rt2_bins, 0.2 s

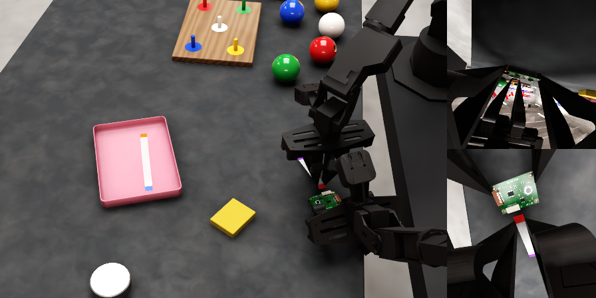R 322 -148 24, 3 0 -100, 93 35 3, 12. L 306 -95 15, 30 -77 -56, 93 38 -2, 49. Camera 436 580 779, 5 -72 -69, -100 -8 1

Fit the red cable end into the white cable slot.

0 127 128 126 128 129 127 248 128 128 128 128 128 128 103
